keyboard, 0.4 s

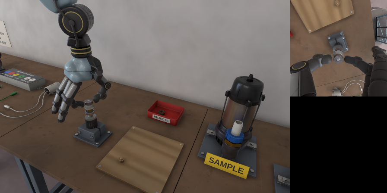R -189 367 580, 0 100 -1, -77 0 -63, 33, tips 0 -31 157, 30 105 171, 0 26 160, -30 106 171. Camera 1274, 1 50 87, 100 -3 0

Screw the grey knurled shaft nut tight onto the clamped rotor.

> d1 s1 q43 x2 thumb 0 3 1 index 0 12 -9 middle 0 -1 1 ring 0 12 -9
